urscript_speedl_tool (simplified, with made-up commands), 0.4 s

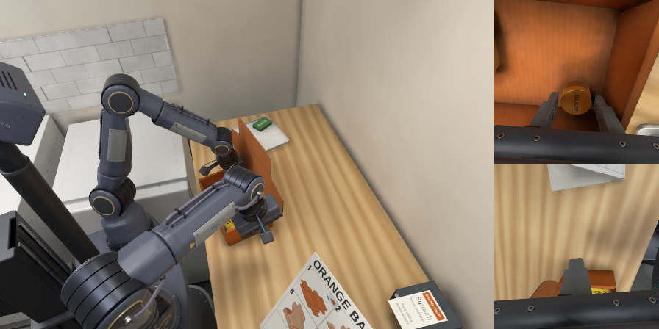R 1 731 459, 18 98 9, -88 20 -42, 0. L -93 893 772, 12 99 6, -43 0 90, 52. Base. Camera 933, -4 72 70, 100 6 0

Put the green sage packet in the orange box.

right: speedl(in_tool([0.000, 0.001, -0.001, 0.00, 0.00, 0.00]), a=5)
right: rq_move(255)
left: speedl(in_tool([0.005, 0.092, -0.186, -0.02, -0.07, -0.06]), a=5)
left: rq_move(100)
set_base([0.000, 0.000, 0.000])
